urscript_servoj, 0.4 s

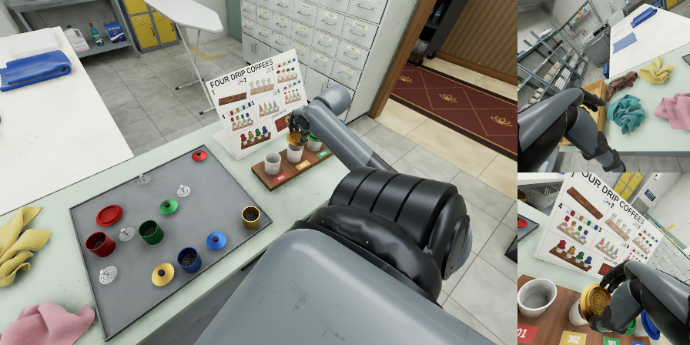R joints -28 39 32 115 36 -67 22, 361 -618 135, 2 0 -100, 83 -56 1, 53, tips 16 11 124, 27 81 124, 6 80 124, -13 42 57. L joints -13 64 40 131 67 -94 28, 429 465 364, 0 0 -100, -98 -19 0, 96, tips 17 13 122, 29 -106 123, 6 -107 125, -18 -107 121. Torso joints 770. Base. Head -52 50. Camera 97 -61 660, 39 -50 -77, -79 -62 0
servoj([-0.4940, 0.6833, 0.5606, 2.0035, 0.6351, -1.1666, 0.3777]) # right
rq_move(114) # right
set_thumb([0.016, 0.011, 0.124]) # right
set_index([0.027, 0.081, 0.124]) # right
set_middle([0.006, 0.080, 0.124]) # right
set_ring([-0.013, 0.042, 0.057]) # right
servoj([-0.2297, 1.1181, 0.7068, 2.2858, 1.1628, -1.6365, 0.4839]) # left
rq_move(0) # left
set_thumb([0.017, 0.013, 0.122]) # left
set_index([0.029, -0.106, 0.123]) # left
set_middle([0.006, -0.107, 0.125]) # left
set_ring([-0.018, -0.107, 0.121]) # left
set_torso([0.770])
set_base([0.000, 0.000, 0.0000])
set_head([-0.9058, 0.8807])

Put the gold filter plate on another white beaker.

servoj([-0.4915, 0.6618, 0.5334, 1.9821, 0.6011, -1.1260, 0.3739]) # right
rq_move(154) # right
set_thumb([0.018, 0.023, 0.123]) # right
set_index([0.026, 0.075, 0.124]) # right
set_middle([0.006, 0.075, 0.123]) # right
set_ring([-0.013, 0.041, 0.057]) # right
